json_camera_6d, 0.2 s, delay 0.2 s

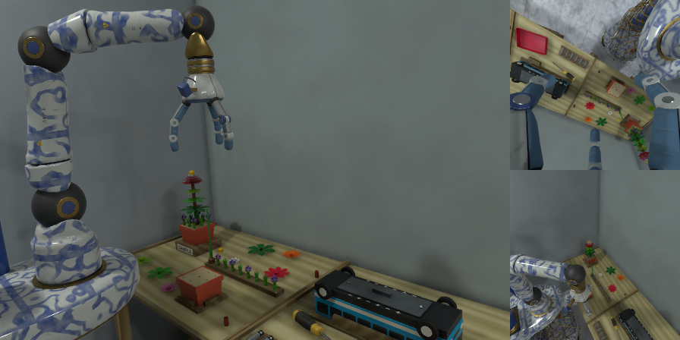R -107 -62 822, 6 98 18, -70 -9 71, 126, tips 0 -71 147, 62 35 147, -62 35 147. Base. Camera 599, -6 -98 -18
{"arm": {"position": [-0.107, -0.062, 0.822], "rotation": [-0.714, 0.172, -0.679, -0.697, -0.087, 0.711], "gripper": 0.126, "thumb": [0.000, -0.071, 0.147], "index": [0.062, 0.035, 0.147], "middle": [-0.062, 0.035, 0.147]}, "base": [0.000, 0.000, 0.000]}

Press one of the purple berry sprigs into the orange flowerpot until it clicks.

{"arm": {"position": [-0.077, -0.007, 0.878], "rotation": [-0.754, 0.162, -0.637, -0.654, -0.097, 0.750], "gripper": 0.099, "thumb": [0.000, -0.061, 0.147], "index": [0.047, 0.027, 0.147], "middle": [-0.047, 0.027, 0.147]}, "base": [0.000, 0.000, 0.000]}
